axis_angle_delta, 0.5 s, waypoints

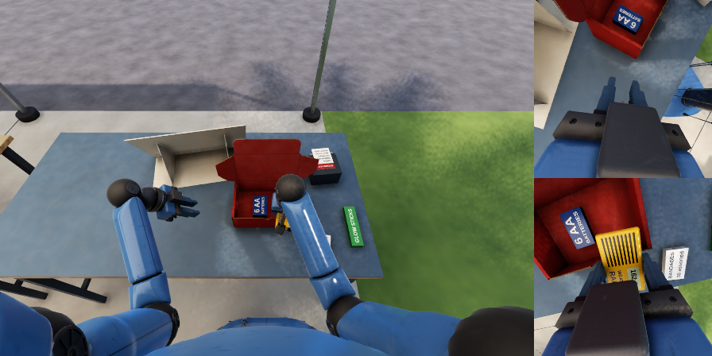R 486 -67 906, 21 -3 -98, -12 -99 1, 66. L 484 241 940, 25 -53 -81, -94 -33 -7, 28. Base. Head 0 54. Camera 104 0 1634, 59 0 -81, 0 -100 0

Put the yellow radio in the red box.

right position: 7.3 1.2 -0.7; rotation: -0.02 -0.03 1.00 7.3; gripper: 6.0
left position: 0.0 0.0 0.0
head: 0.1 0.0
